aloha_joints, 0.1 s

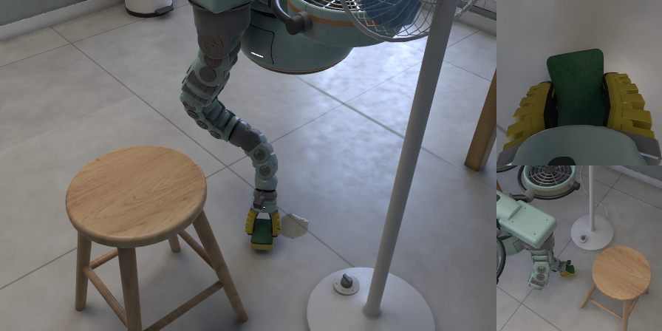R joints -121 -10 -13 26 -56 -22 -97, 236 142 52, 37 34 -86, 69 -72 2, 50. Torso joints 8. Camera 948 930 1204, -49 -58 -65, -76 65 -1
[-2.119, -0.175, -0.232, 0.450, -0.975, -0.383, -1.697, 0.58, 0.008]

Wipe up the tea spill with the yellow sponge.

[-2.105, -0.192, -0.290, 0.443, -1.078, -0.324, -1.837, 0.54, 0.008]
